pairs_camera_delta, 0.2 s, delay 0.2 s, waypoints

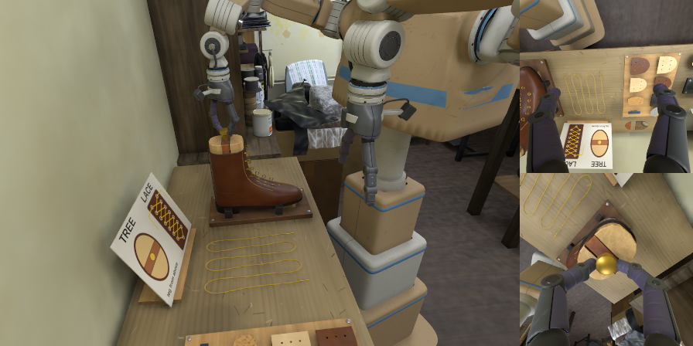R -103 -127 881, 5 86 51, -74 -32 59, 23, tips 0 -20 145, 0 19 146. L 182 4 574, 5 85 52, 8 51 -85, 126, tips 0 75 146, 0 -74 147. Base. Camera 642, -5 -86 -51

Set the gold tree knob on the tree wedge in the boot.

R: position x=+0 y=+0 z=+1 rotation rx=+1.3 ry=+23.5 rz=+14.0 grip=-15 thumb thumb_x=+0 thumb_y=+28 thumb_z=-15 index index_x=+0 index_y=-44 index_z=-27 | L: position x=+0 y=+0 z=+0 rotation rx=+0.0 ry=+0.1 rz=+0.1 | base forward=+1 left=+0 turn_left=+0.1
